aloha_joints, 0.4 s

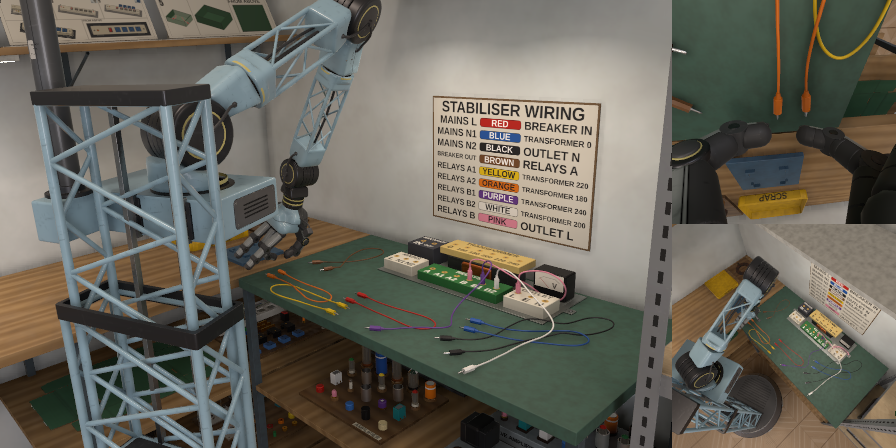R joints 22 61 33 121 107 -10 95, 581 155 894, 3 32 -95, -90 41 11, 25, tips 0 -25 158, 30 125 157, 0 23 160, -30 124 157. Torso joints 706. Camera -857 -792 1505, 85 45 -29, 45 -89 -5
[0.378, 1.058, 0.572, 2.106, 1.862, -0.168, 1.649, 0.17, 0.000, -0.025, 0.158, 0.030, 0.125, 0.157, 0.000, 0.023, 0.160, -0.030, 0.124, 0.157, 0.706]

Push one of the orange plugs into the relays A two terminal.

[0.337, 1.061, 0.470, 2.113, 1.805, -0.078, 1.690, 0.17, 0.000, -0.026, 0.158, 0.030, 0.124, 0.157, 0.000, 0.024, 0.160, -0.030, 0.124, 0.158, 0.706]
